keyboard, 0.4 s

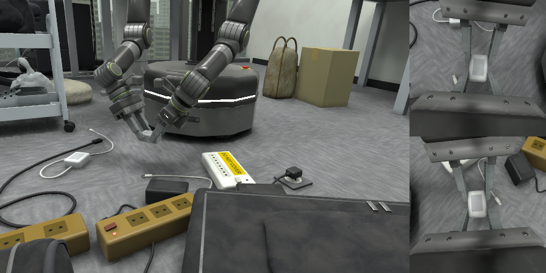R -173 326 853, 54 82 -20, -33 -1 -94, 39. L -132 326 839, -54 82 19, 33 0 95, 39. Camera 433, 2 36 93, 100 -5 0

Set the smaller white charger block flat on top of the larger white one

R> x10 L> z27
